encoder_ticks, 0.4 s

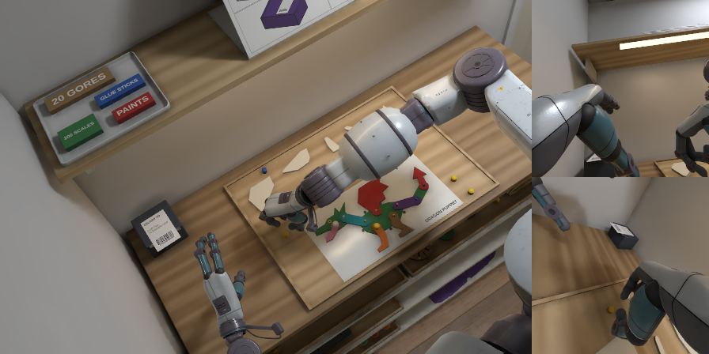R joints 91 28 -106 100 43 -49 64, 678 66 45, 1 1 -100, 87 50 1, 10, tips 24 37 133, 26 80 135, 9 54 92. L joints 5 32 0 112 -69 11 125, 661 268 170, 74 -54 -40, -52 -9 -85, 119, tips 22 14 152, 30 -130 154, 6 -130 154. Torso joints 556. Base. Camera 26 432 1402, 50 -27 -83, -65 -74 -16
3088,2366,837,3190,2542,1493,2772,10,24,37,133,26,80,135,9,54,92,2100,2413,2047,3323,1265,2169,3469,119,22,14,152,30,-130,154,6,-130,154,556,0,0,2048

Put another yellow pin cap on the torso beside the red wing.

3065,2353,824,3172,2509,1506,2793,10,25,37,133,26,80,135,9,54,92,2100,2413,2047,3323,1265,2169,3470,119,22,14,152,30,-130,154,6,-130,154,556,0,0,2048
